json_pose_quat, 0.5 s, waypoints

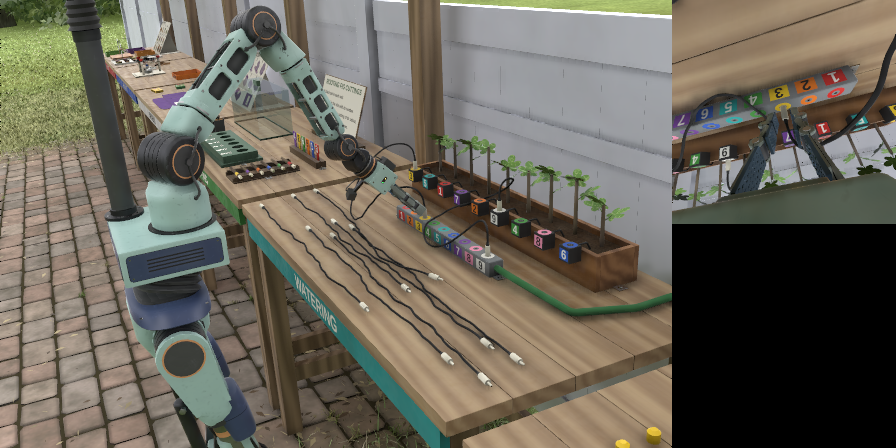R 653 100 941, 70 1 -71, 0 100 1, 24. Base. Camera -160 -1485 1595, 32 87 -36, 92 -38 -9
{"arm": {"position": [0.653, 0.100, 0.941], "rotation": [0.380, 0.001, 0.925, 0.005], "gripper": 0.024}, "base": [0.000, 0.000, 0.000]}

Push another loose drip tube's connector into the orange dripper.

{"arm": {"position": [0.568, 0.070, 1.016], "rotation": [0.246, -0.239, 0.934, -0.096]}}
